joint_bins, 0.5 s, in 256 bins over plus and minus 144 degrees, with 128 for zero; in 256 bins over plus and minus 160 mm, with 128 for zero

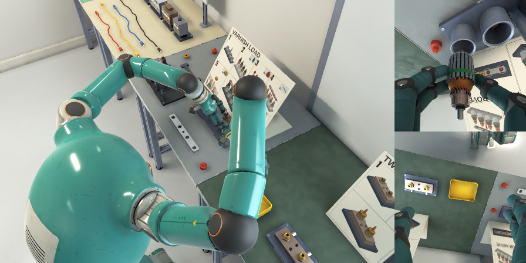R joints 37 136 25 106 -36 103 130, 328 -293 362, 0 0 -100, 0 100 0, 126, tips 0 -75 146, 12 74 147, -12 74 147. L joints 101 49 -58 112 -114 74 129, 543 -26 127, 42 -41 -81, 72 69 3, 30, tips 0 26 145, 12 -22 146, -12 -21 146. Torso joints 386. Base. Camera -135 -647 1144, 42 49 -76, 73 -68 -4

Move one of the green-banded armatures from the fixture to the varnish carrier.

128 128 128 128 128 128 128 255 128 128 128 128 128 128 128 128 128 128 126 127 123 130 129 125 32 128 128 128 128 128 128 128 128 128 128 128 128 128
